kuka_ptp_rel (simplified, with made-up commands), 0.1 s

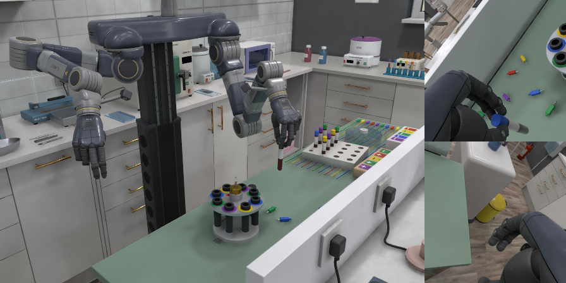R joints 106 101 -94 119 72 -52 46, 379 -440 245, 0 0 -100, 92 -39 0, 45, tips 15 17 124, 24 77 125, 7 77 126, -10 40 66, -21 39 60. L joints -4 33 -8 108 6 -103 1, 503 104 215, 0 0 -100, -96 26 0, 11, tips 15 -32 124, 24 -57 125, 7 -57 125, -10 -42 57, -22 -42 52. Torso joints 702. Base. Camera 1278 -729 677, -75 54 -38, 59 80 -2

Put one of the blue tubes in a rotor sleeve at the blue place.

R: GRIP(45.7)
L: PTP_REL {A1 -3.01, A2 1.54, A3 -1.37, A4 -1.41, A5 -1.63, A6 -0.24, A7 3.40}
L: GRIP(0.0)
